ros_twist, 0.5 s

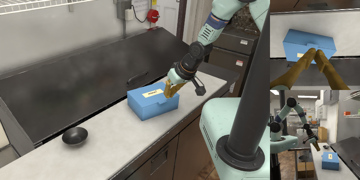R 306 221 1046, 33 29 -90, -48 87 11, 0. Camera -359 351 1476, 85 -1 -53, -1 -100 0

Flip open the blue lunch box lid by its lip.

twist: {linear: {x: 0.014, y: 0.010, z: -0.138}, angular: {x: 0.28, y: -0.34, z: 0.00}}
gripper: {position: 0.001}
